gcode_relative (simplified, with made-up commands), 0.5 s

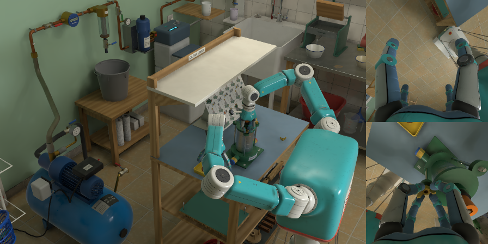R 436 -273 215, 1 0 -100, -27 -96 0, 17, tips 0 -15 123, 17 0 123, 0 15 123, -16 0 124. L 417 179 312, 0 0 -100, 0 -100 0, 126, tips 0 73 123, 73 0 123, 0 -73 123, -73 0 123. Base. Camera -156 1532 1486, 39 -74 -55, -88 -47 0

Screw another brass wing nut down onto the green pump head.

T1 G91 G1 X-1.1 Y0.7 Z0.5 A0.1 B0.8 C-59.4 S17.3
